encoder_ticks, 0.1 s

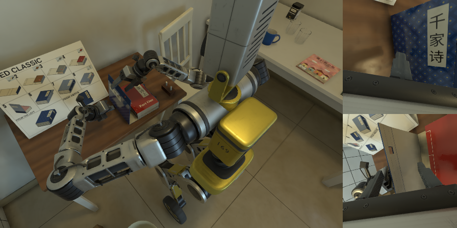R joints 46 -2 -47 98 -143 80 74, 461 146 154, 35 63 -69, -4 -73 -68, 75. L joints 52 68 -70 99 -62 44 -7, 458 219 56, 26 -71 -65, -34 -70 63, 0. Torso joints 344. Base. Camera -126 401 821, 40 -42 -82, -66 -75 6
2567,2024,1508,3162,421,2962,2891,75,2636,2827,1251,3180,1344,2544,1964,0,344,0,0,2048

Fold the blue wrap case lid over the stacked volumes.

2567,2024,1508,3162,421,2962,2891,35,2637,2827,1250,3182,1341,2543,1969,0,344,0,0,2048
